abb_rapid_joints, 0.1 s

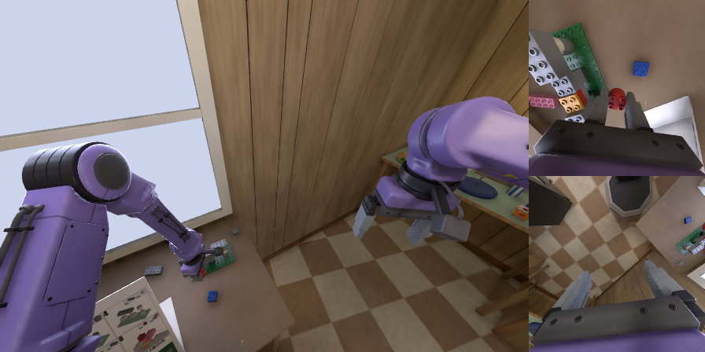R joints 153 54 60 118 -10 -118 96, 373 -200 489, 0 0 -100, 0 100 0, 94. L joints 128 13 -1 118 -37 -13 128, 400 289 97, 0 1 -100, -99 -10 0, 30. Torso joints 824. Base. Camera 136 13 793, 78 10 -61, 13 -99 0
T_ROB_R: MoveAbsJ [152.9,53.6,59.9,117.7,-9.6,-117.9,96.0], vmax, fine, tool0;
T_ROB_R: g_MoveTo 94.0;
T_ROB_L: MoveAbsJ [127.8,12.8,-0.9,117.9,-36.8,-13.3,128.0], vmax, fine, tool0;
T_ROB_L: g_MoveTo 30.2;
Set_torso [824.1];
Set_base [0.0,0.0,0.0];

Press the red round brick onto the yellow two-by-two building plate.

T_ROB_R: MoveAbsJ [152.9,53.6,59.9,117.7,-9.6,-117.8,96.0], vmax, fine, tool0;
T_ROB_L: MoveAbsJ [130.3,16.7,1.1,108.8,-24.5,-27.1,140.7], vmax, fine, tool0;
T_ROB_L: g_MoveTo 19.6;
